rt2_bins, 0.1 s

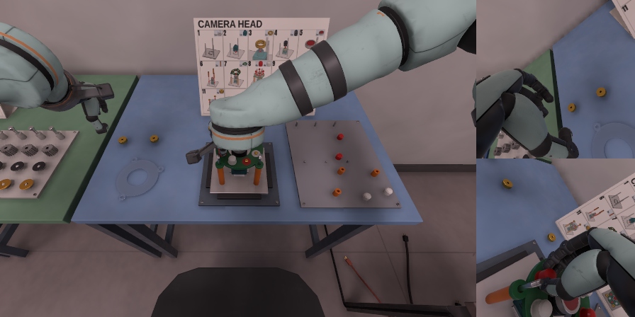R 428 41 129, 1 -2 -100, 94 33 0, 11, tips 13 27 105, 20 50 105, 6 52 105. L 447 285 203, 0 -1 -100, -94 -34 0, 25, tips 13 -13 91, 13 -66 91, 5 -36 63. Base. Head 0 48. Camera 131 2 508, 58 0 -82, 0 -100 0

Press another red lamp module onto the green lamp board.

0 128 128 128 128 128 128 255 128 128 128 128 128 128 128 128 128 128 128 128 128 128 128 175 128 128 128 128 128 128 128 128 128 128 128 128 128 128
